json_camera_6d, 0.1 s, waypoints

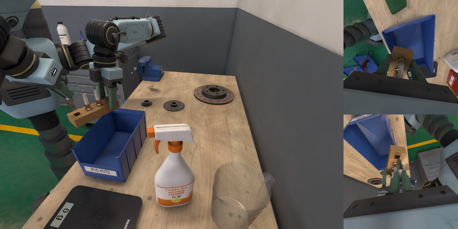R -287 -57 460, 10 35 93, -98 -12 15, 9. L -217 -43 576, -11 88 46, 76 37 -53, 49. Camera 489, 0 -82 -57
{"right": {"position": [-0.287, -0.057, 0.460], "rotation": [-0.164, 0.928, -0.334, -0.981, -0.119, 0.151], "gripper": 0.009}, "left": {"position": [-0.217, -0.043, 0.576], "rotation": [0.636, -0.288, 0.716, 0.763, 0.371, -0.529], "gripper": 0.049}}

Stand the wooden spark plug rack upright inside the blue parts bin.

{"right": {"position": [-0.287, -0.053, 0.463], "rotation": [-0.161, 0.927, -0.338, -0.982, -0.116, 0.149], "gripper": 0.000}, "left": {"position": [-0.216, -0.044, 0.575], "rotation": [0.629, -0.288, 0.722, 0.769, 0.366, -0.524], "gripper": 0.040}}
